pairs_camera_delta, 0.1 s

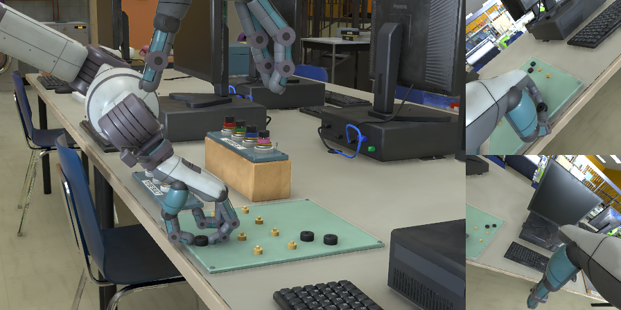R -23 -90 749, -1 97 23, 98 -4 19, 119, tips 21 -14 152, 30 130 154, 6 130 155. L -55 161 1180, 3 97 23, -99 5 -9, 10, tips 24 -36 132, 26 -78 135, 9 -54 89. Base. Camera 428, 1 -97 -23

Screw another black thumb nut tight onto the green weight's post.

R: position x=+0 y=+0 z=+0 | L: position x=+0 y=-2 z=+0 grip=-10 thumb thumb_x=+0 thumb_y=-4 thumb_z=-1 index index_x=+0 index_y=+2 index_z=-1 middle middle_x=+0 middle_y=+0 middle_z=-4 | base forward=+0 left=+0 turn_left=+0.0
